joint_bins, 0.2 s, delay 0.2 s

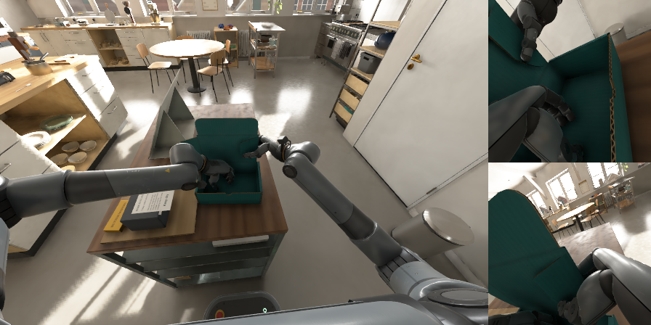R joints 14 36 -23 118 47 -44 67, 583 -55 990, 7 88 -47, 100 -8 -1, 6, tips 17 28 122, 24 49 122, 6 51 123, -13 53 120. L joints 64 61 -83 117 61 -37 21, 524 43 879, 0 0 -100, -53 85 0, 39, tips 17 -19 123, 26 -73 124, 6 -76 124, -15 -77 121. Torso joints 655. Base. Camera 126 -7 1411, 69 -6 -72, -9 -100 0

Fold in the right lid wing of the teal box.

128 128 128 128 128 128 128 0 128 128 128 128 128 128 128 127 128 128 128 128 128 128 128 128 128 128 128 113 128 128 128 128 128 128 128 128 128 128 128 128 128 128 128 128
